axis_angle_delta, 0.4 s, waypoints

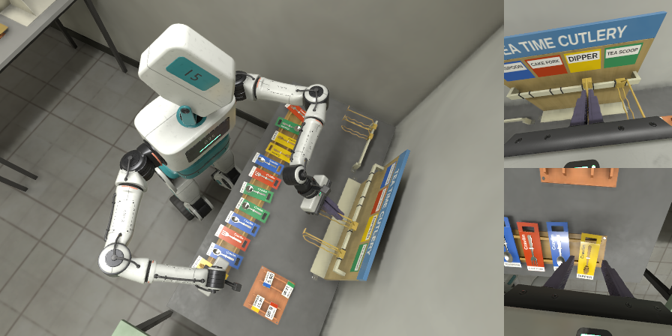R 463 -309 73, -14 -3 -99, 22 -98 0, 67. L 655 147 302, 76 24 -60, 31 -95 0, 4. Base. Camera 543 -257 1311, -21 29 -93, 71 70 5

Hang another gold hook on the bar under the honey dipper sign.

right position: 0.1 0.0 0.0
left position: 0.1 0.1 -1.2; rotation: 0.32 -0.83 0.45 0.3; gripper: 0.0
base: 0.0 0.0 0.0
